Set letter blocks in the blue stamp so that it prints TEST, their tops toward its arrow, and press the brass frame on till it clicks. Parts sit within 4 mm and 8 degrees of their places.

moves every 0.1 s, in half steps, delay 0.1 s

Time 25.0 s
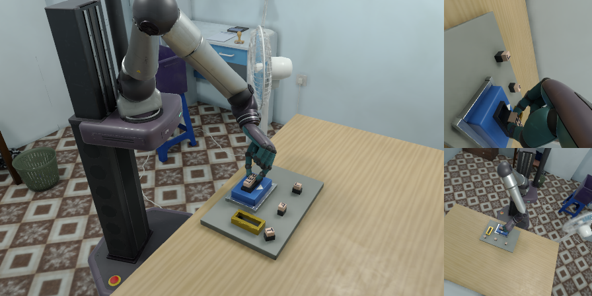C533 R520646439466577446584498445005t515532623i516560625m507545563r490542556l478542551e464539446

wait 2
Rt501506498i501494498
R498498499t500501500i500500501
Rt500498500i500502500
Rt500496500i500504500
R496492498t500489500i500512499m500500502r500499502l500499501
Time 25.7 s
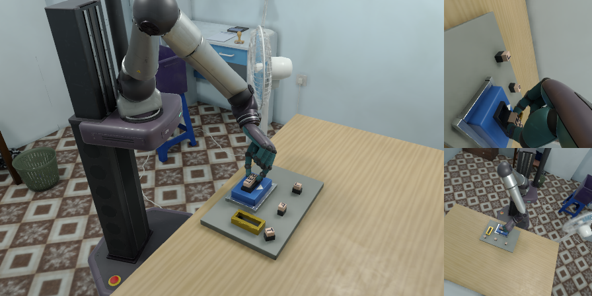C533 R520646439466577446584498445008t515530624i516562625m507545563r490542556l478542551e464539446

R497482496498498499500t500487501i499514500m500500504r500499506l500500503
R498468486498490499500t500491501m500500506r500499505l500499503
R501458467500478500500m500500506l501498506e438466508
R506464432500458500500m500500505r500500502e405466498
R509476400502440501500m500499504l500500503e384476486
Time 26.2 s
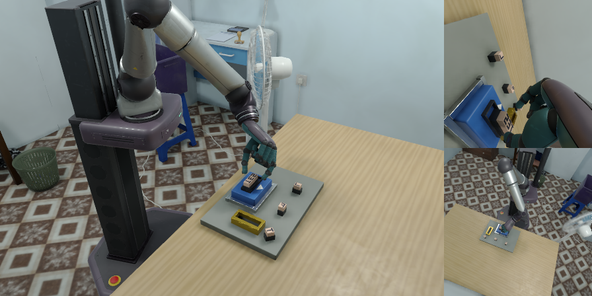C533 R520642435470577444587498451028t515517624i515576625m507545570r490541561l478540556e459536448

R508494375499424502500m500499503r500500502l500500502e374496470
R507508363499416502500r500500502e375520450
R506532365499418502500e384554423
R503548375499424502500r500500502e397584410
R500550404499442502500
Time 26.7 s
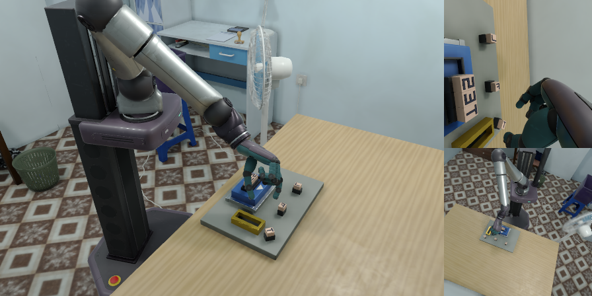C533 R524643407504577436600500507028t515517625i515576625m506544574r490541565l478539559e432539438

R498540437498462499500
R497524470498480499500
hold
hold
hold
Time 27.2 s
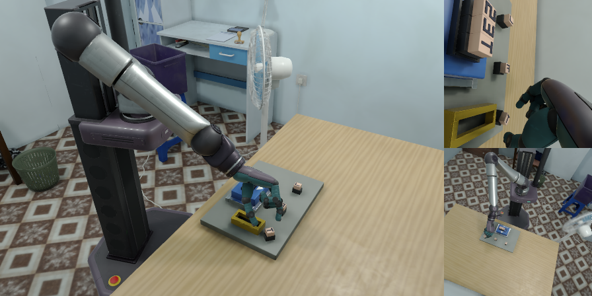C533 R524649399515577437597500524028t515517625i515576625m506544574r490541566l478539559e425548431

hold
hold
hold
R501500503
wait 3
R503518493t500506500i500494500
R508534484500502500500t500513500i500488500
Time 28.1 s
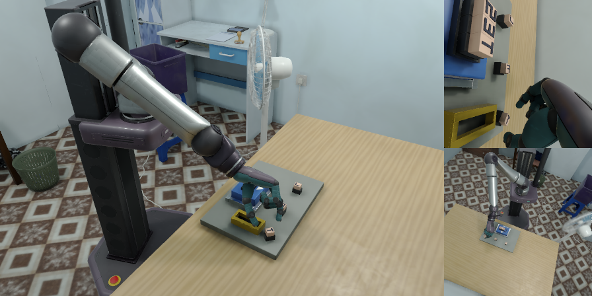C533 R524649399515576437597500524028t515517625i515576625m506544574r490541566l478539559e425548430

R509538482t500512500i500488500
R507526486t500512500i501488500
R503514495t500503499i500497499
Rt501508498i501492498m500500498r500500498l500500499
Rt502512496i502488496m500500497r500500497l501500497
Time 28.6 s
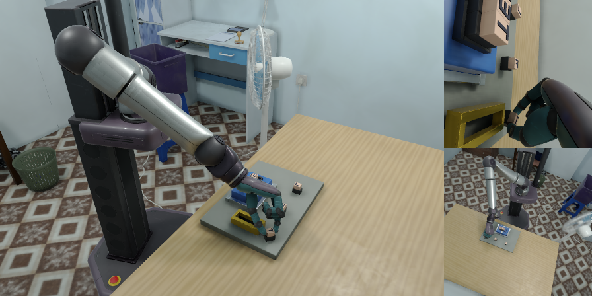C533 R525655396515577437597500523007t515531625i515562625m507544574r490541566l478539559e427554426

R499498502t502513496i502487496m500500497
R499496502t502513496m500500497r500500497l501501497
R499492502m500500497r499500497
R499484502m500500497l500500498
R499474506500502500500i502487496m500500497r500500497l500500498
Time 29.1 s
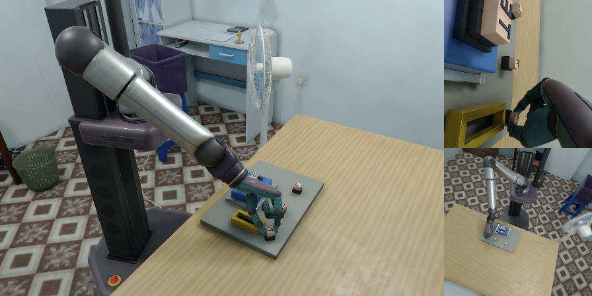C533 R525655396515577437597500523005t515533624i516561625m507544569r490541561l479540555e427554426

R498454523500510500500
R497436547500522500500m500500497r500501497l500501498e530422561
R497422592500544500500e563394595
R497422634500566500500m500500497l500501498e593386621
R495436666500584500500e618404624
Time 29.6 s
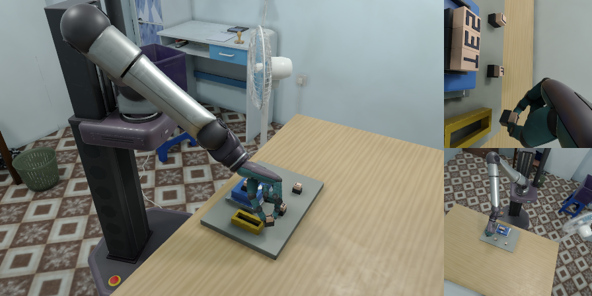C533 R525644405505577436600500508005t515533624i516561625m507544565r490541557l478541552e435537440

R489454679499592502500m500501498r500501499e627442604
R485474668499586502500e625478572
R485488646498574504500e616504545
R488498603498552504500
R492506563501532503500
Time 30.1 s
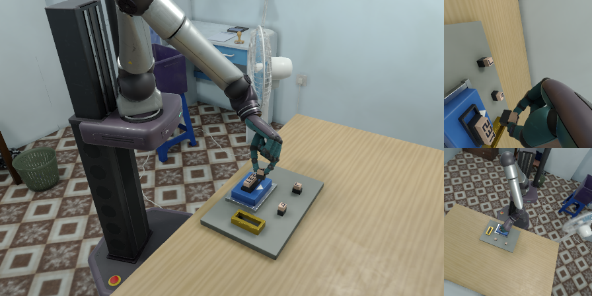C533 R524636435473577442590499456005t515533624i516561625m507545563r490542556l478542551e455530453

R495522529
R496536509
R499538502
R499532502
R499518502
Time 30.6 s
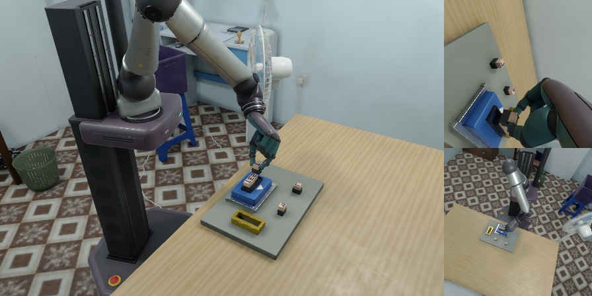C533 R523641443464577447583500444005t515533624i516561625m507545563r490542556l478542551e465534453

R497508501
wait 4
R498500499
hold
hold
R497500496499500497500
R496500494500500496500
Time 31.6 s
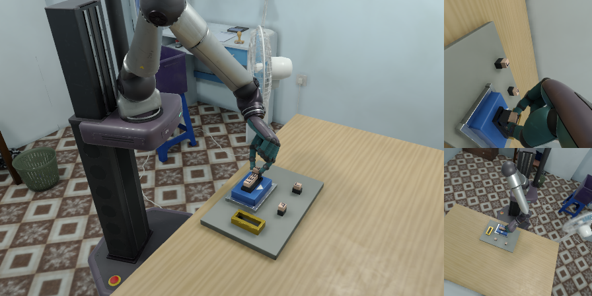C533 R523643443464577447583500444005t515533624i516561625m507545563r490542556l478542551e467536452

R495504493500498496500
R494506495500498496500
R495510497
R496510498
R498510499
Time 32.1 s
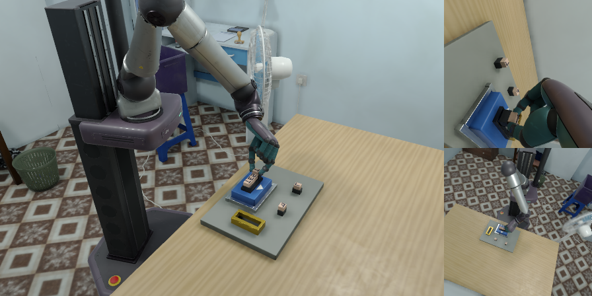C533 R522645442467578447583498445005t515533624i516561625m507545563r490542556l478542551e467536452

R498510499
R498508499
R498506499
hold
hold
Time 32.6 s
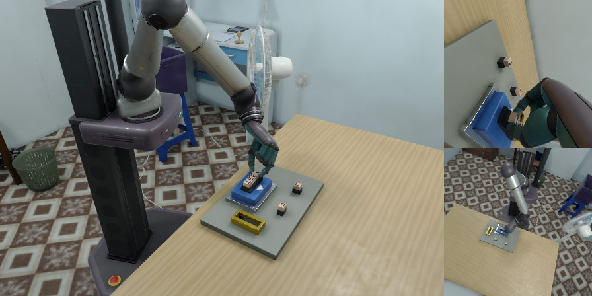C533 R522646442467578447583498445005t515533624i516561625m507545563r490542556l478542551e468537451

R498500499t501509497i502490497r500501500
R498498499t500503499i500497499
Rt500499500i500501500r500499500
Rt500497500i499503500r500499500
R497492501t500495500i500505500
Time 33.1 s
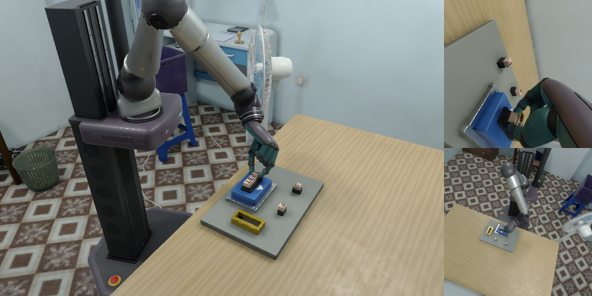C533 R522646442467578447583498445007t515532624i515562625m507545563r490542556l478542551e468537451

R498482499500502500500t500483500i500518500m500499505r500500503l500500503
R498466495504508497500t500478500i500522500m500499504r500499504l500499503
R495456487511516492500t500483500m499499508r500499507l501498506e457474506
R493462472520532485500m499499507e446476496
R489474459529546476500r500500504l500500503e442484487
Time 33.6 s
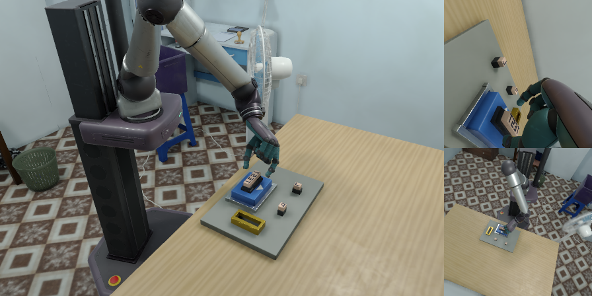C533 R522642441466579449581498442039t515510624i515584625m507544568r490541561l478540555e464534452

R487486449533556469500m500500503l500500502e443492481
R487490445534562463500r500500502
R483494443532564458500
R482494445526566455500l500499501
R480496446523566453500
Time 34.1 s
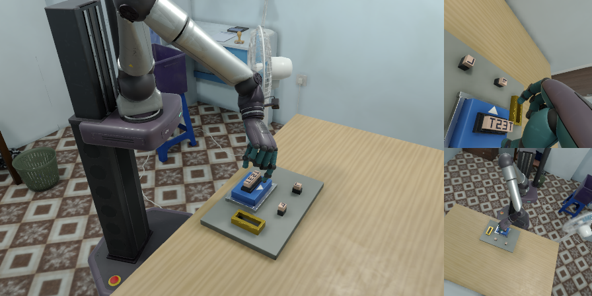C533 R520639432474595483549498413042t515508624i515586625m506543574r490541566l479539559e450532449

R479496447517566451500
R479498447514566449500
R478498449509566449500e465496494
R479500452503566448500e471498495
R478502454499566448500e483502494
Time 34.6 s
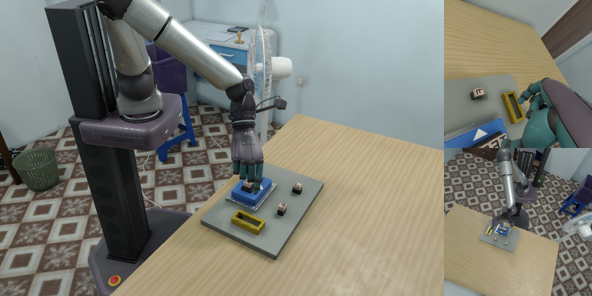C533 R517639423503600499508499400042t515508624i515586625m506543574r490541566l478539560e443531449

R480514455492566447500e497508488
R482526455490566448500e514520476
R482548460486562451500e534540458
R485562466483558456500e548556448
R488558474484544468500e546554451
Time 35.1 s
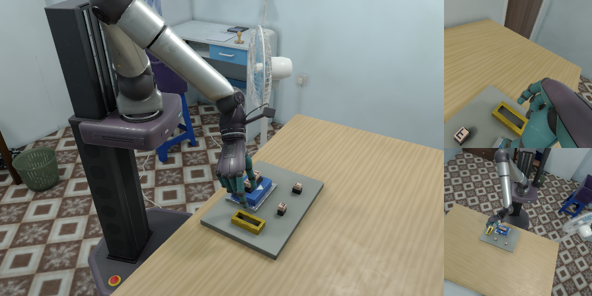C533 R514643413535592485461499408042t515508624i515586625m506543574r490541566l478539560e443533445

R493542483490528480500
R495522493494514490500
R496508498
hold
hold
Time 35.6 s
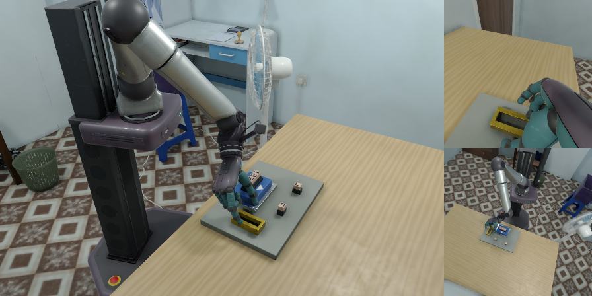C533 R513651409543585470443500418042t515508624i515586625m506543574r490541566l478539560e450541438

hold
R497518496t500512500i500487500
R497536492
R497540492t500511500i500488500
R498530495t500509500i500495500
Ri500496500
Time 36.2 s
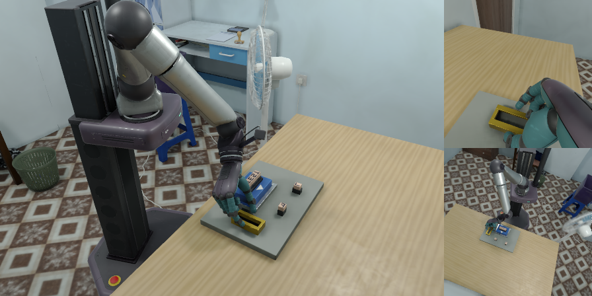C533 R513655407543585470443500418025t515519624i515573625m506543574r490541566l478539560e451544435

Rt501500500i500496500
Rt500505499i501489498m500500498r500500498l501501498
Rt501513497i502482496m500500497r500500497
R499498502t500516496i502483495m500500497l501500497
R499494502t500519495i502481495m500500497r500500497l500500497
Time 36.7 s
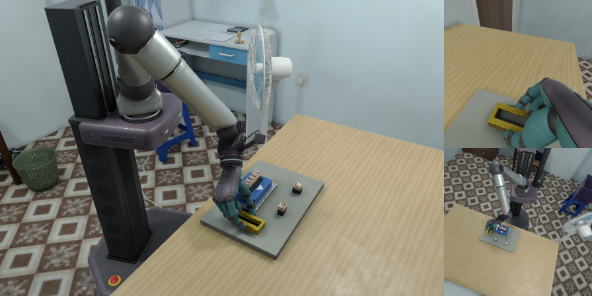C533 R513657407543585470443500418020t516521624i515569625m506543571r491541564l479539558e452546435

R498486504501496498500m500500497
R498474508501488498500t501519496m500500497r499500497l500500498
R498452517503468495500t502518496m500500497r499500497l501501498
R500436527505448494500e414434545
R502424537508430493500t502519496m500500497r500501497l500501498e392424563
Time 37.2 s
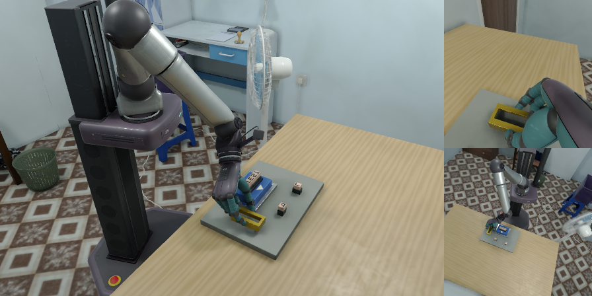C533 R513654408546585473449501414020t514522624i515569625m506543567r490540560l479540554e449542437

R503424544510418494500e387428572
R506440547512412495500e396446563
R506460547512410495500m500501498r500501498l500501499e408470542
R506480547512410497500e424494514
R509492546514410498500e442510496
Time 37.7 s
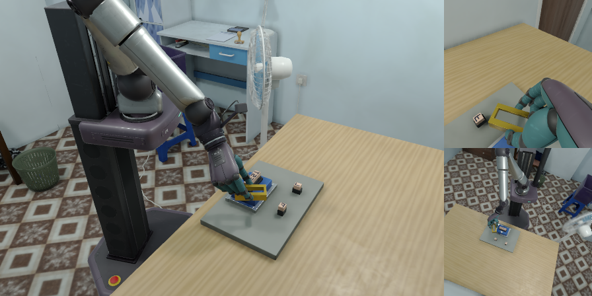C533 R515641418555583508501509400020t514522624i515569625m506544564r490541557l478541552e428529449

R510496547513410500500e468516484
R513498546513410500500e491518478
R513498546513412502500e512518475
R514500545512418503500e526522470
R509508536509434504500
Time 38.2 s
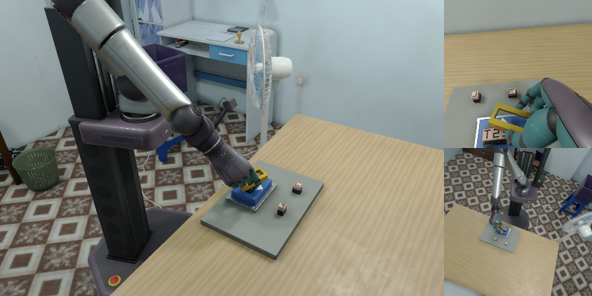C533 R517640430534580549564518426020t514522624i515569625m506544563r490542556l478542551e423532446

R507514526507452503500
R504518515
R501516507502488501500
R500510504
hold
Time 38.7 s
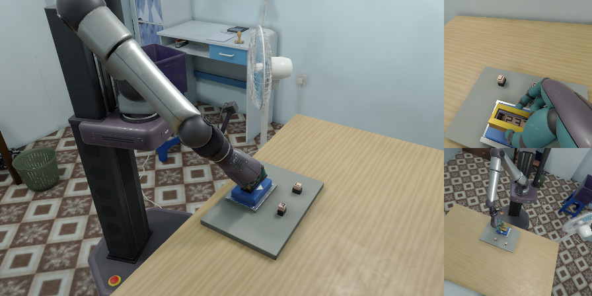C533 R518643434518578560582522446020t514522624i515569625m506544563r490542556l478542551e426536441

hold
R499500502
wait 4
R499498502
hold
hold
R499500502
R501506503503500499500
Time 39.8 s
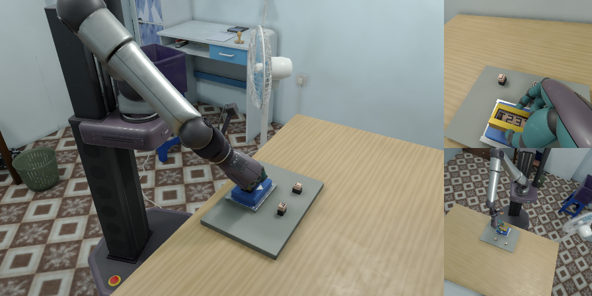C533 R518643435518578560582522446020t514522624i515569625m506544563r490542556l478542551e426537441

R501510503
R501512503500500500500
R502508505491500505500
R500506509486500506500
R497502510486500502500
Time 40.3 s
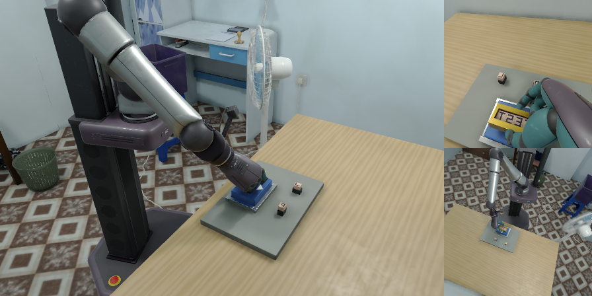C533 R518645435517579559581522446020t514522624i515569625m506544563r490542556l478542551e427538440

R494502508487500494500
R490502506485500480500
R491504505481500471500
R491506505479500465500
R495504502481500471500
